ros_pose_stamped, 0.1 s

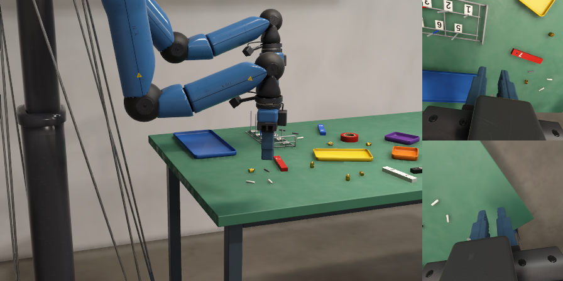R 426 -264 135, 0 -1 -100, -44 -90 1, 17. L 609 166 205, 0 -11 -99, -1 -99 11, 21. Base. Camera -146 -1696 612, 27 92 -28, 96 -28 0
right_pose: {position: {x: 0.4265, y: -0.2639, z: 0.1348}, orientation: {x: 0.975, y: -0.224, z: 0.001, w: 0.003}}
right_gripper: {position: 0.0167}
left_pose: {position: {x: 0.6085, y: 0.1658, z: 0.2052}, orientation: {x: 0.998, y: -0.003, z: 0.000, w: 0.056}}
left_gripper: {position: 0.0212}
base: {forward: 0.0000, left: 0.0000, turn_left: 0.000}

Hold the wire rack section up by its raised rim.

right_pose: {position: {x: 0.4335, y: -0.2142, z: 0.1355}, orientation: {x: 0.964, y: -0.266, z: 0.002, w: -0.003}}
left_pose: {position: {x: 0.6066, y: 0.1834, z: 0.1938}, orientation: {x: 0.998, y: -0.002, z: 0.000, w: 0.056}}
base: {forward: -0.0001, left: 0.0000, turn_left: 0.000}
